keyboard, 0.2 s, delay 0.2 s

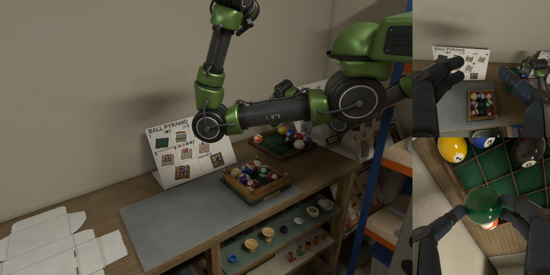R 356 597 1441, -3 99 12, 20 13 -97, 47, tips 0 -30 145, 12 33 147, -12 33 146. L 73 70 920, -27 53 81, 92 -11 38, 47, tips 0 33 145, 12 -32 147, -12 -32 146. Base. Camera 741, -3 43 90, 100 8 0

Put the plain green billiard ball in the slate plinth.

R> a16 s46 k2 q1 x15
